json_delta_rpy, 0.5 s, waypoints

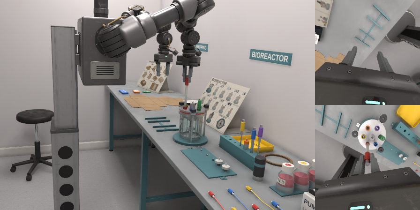R 478 -12 324, 0 0 -100, 70 -71 0, 16. L 455 307 308, 0 0 -100, -92 -39 0, 60. Base. Camera -116 -1385 552, 30 92 -24, 95 -30 5

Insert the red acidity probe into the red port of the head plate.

{"right": {"position": {"x": 0.2, "y": -0.3, "z": -82.2}, "grip": 0.08}, "left": {"position": {"x": 0.1, "y": 0.0, "z": -0.1}}, "base": {"forward": 0.1, "left": 0.0, "turn_left": 0.0}}
